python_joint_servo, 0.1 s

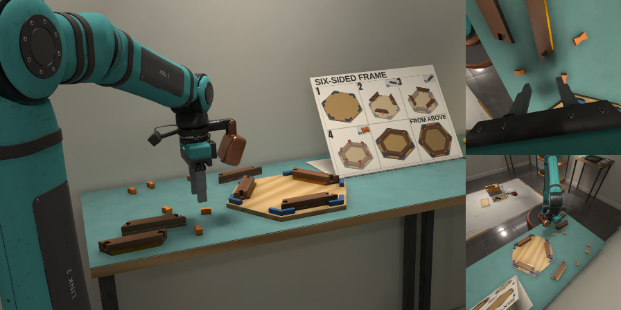R joints 23 -7 117 0 71 55, 524 -198 74, 0 0 -100, 98 20 0, 50. Camera -580 -197 455, 96 -7 -26, -9 -99 -6
arm.servo_j([0.403, -0.130, 2.034, -0.003, 1.232, 0.966])
arm.gripper.move(0.050)

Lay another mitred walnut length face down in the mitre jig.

arm.servo_j([0.263, -0.173, 2.086, 0.003, 1.228, 1.109])
